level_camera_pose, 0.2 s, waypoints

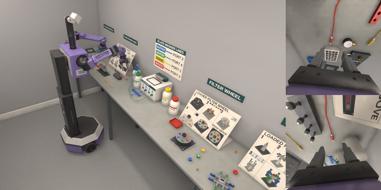R -152 984 1978, 22 93 -31, 81 0 58, 56. L -511 981 2446, -22 93 30, -81 -1 -58, 56. Base. Camera 1108, 3 56 83, 100 -5 0
R462746744522593469581500558056 L372745862478593530419499442056 B500500500

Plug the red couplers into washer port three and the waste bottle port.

R462754744522593470581500558056 L372755862478593531419500442056
